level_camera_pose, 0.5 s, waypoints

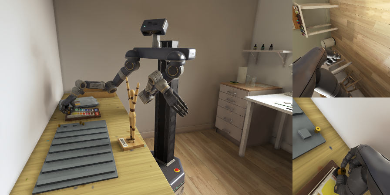R -575 483 1243, 0 100 1, -79 1 -62, 8, tips 16 30 107, 18 63 108, 7 43 65, -10 41 58, -22 41 52. L 205 347 994, 69 65 31, -15 -29 95, 96, tips 15 12 123, 21 -106 124, 4 -106 125, -13 -107 122, -28 -104 102. Base. Camera 533, 0 27 96, 100 -1 0
R356621561500600501421501438008t500500500i500500500m500500500r500500500l500500500 L551587498569565531485471595096t500500500i500500500m500500500r500500500l500500500 B500500500

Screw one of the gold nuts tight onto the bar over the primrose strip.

R356621561500600500478500403000t502506498i501492497m500500510r500499508l501498507 L551587498569565531486471595096
